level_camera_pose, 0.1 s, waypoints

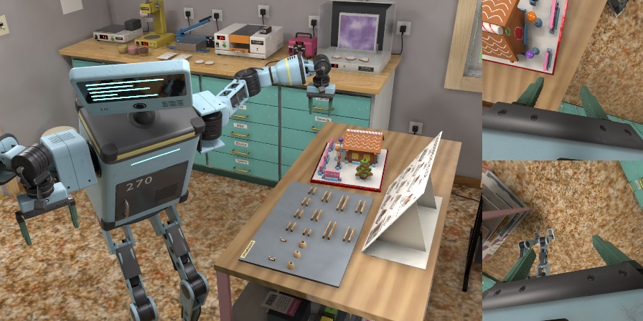R -524 751 1008, 0 100 0, -83 0 -56, 110. L 302 834 1898, 1 100 1, -94 0 34, 70. Base. Camera 1012, -2 49 87, 100 4 0
R369688502500600500417500444110 L575709724501600501406500534070 B500500500

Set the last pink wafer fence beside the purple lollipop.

L572704727499600501406499534070
